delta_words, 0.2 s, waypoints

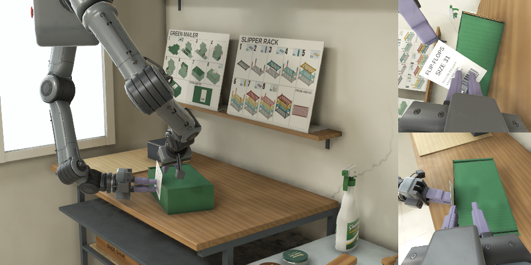R -94 549 1879, -17 65 74, 93 -14 34, 30. L -158 630 1934, 99 9 7, -9 100 -1, 15. Base. Camera 695, 0 23 97, 100 0 0

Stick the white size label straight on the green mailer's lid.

R left 6 up 7 near 12 tipaway 7 tipleft 5 L right 0 B500500500
